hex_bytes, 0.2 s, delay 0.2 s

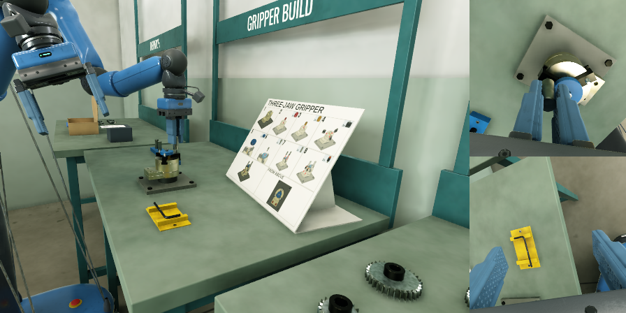R -285 66 511, 39 91 -15, -86 30 -42, 94. L -175 165 859, 0 100 0, -64 0 -77, 16. Base. Camera 305, 1 24 97, 100 -3 0

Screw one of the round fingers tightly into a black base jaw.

8008008008008008000007FD7F9826800800800FF7800800800
